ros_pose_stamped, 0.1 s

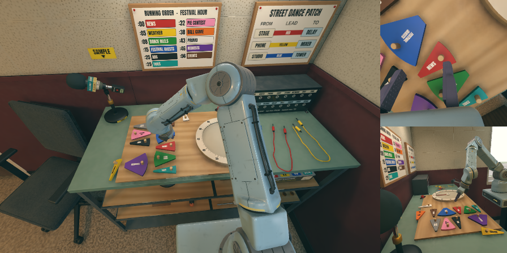R 552 221 110, 37 -21 -91, -50 -87 0, 63. Camera 21 177 703, 71 -7 -71, -9 -100 0
pose: {position: {x: 0.5520, y: 0.2214, z: 0.1104}, orientation: {x: 0.943, y: -0.254, z: 0.210, w: 0.055}}
gripper: {position: 0.0634}

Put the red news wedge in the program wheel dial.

pose: {position: {x: 0.5548, y: 0.2199, z: 0.0889}, orientation: {x: 0.943, y: -0.254, z: 0.210, w: 0.055}}
gripper: {position: 0.0285}
